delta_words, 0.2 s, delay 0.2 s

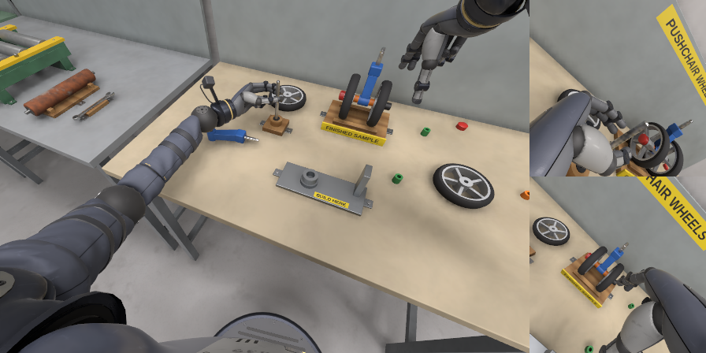R 279 241 414, 0 100 0, 21 0 98, 96, tips 15 -12 123, 24 105 124, 6 106 125, -10 40 66, -21 39 60. L 33 407 611, 100 1 -6, -6 0 -100, 26, tips 15 -26 124, 23 -67 126, 6 -68 125, -10 -40 66, -21 -39 60. Base. Camera 529, 0 80 60, 100 0 0

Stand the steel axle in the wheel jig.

R right 0t500500500i500500500m500500500r500500500l500500501 L right 0 close 16t500492500i500511499m500509500r500500500l500500500 B500500500
